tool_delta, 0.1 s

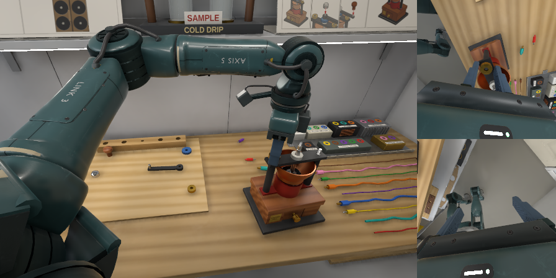R 394 176 -43, 0 100 0, 82 0 -57, 110. L 152 291 350, 0 100 1, 38 -1 93, 34. Base. Head 35 35. Camera 1256, 0 58 82, 100 0 0

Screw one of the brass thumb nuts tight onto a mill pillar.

L500500500501499523466 B500500500 E500500
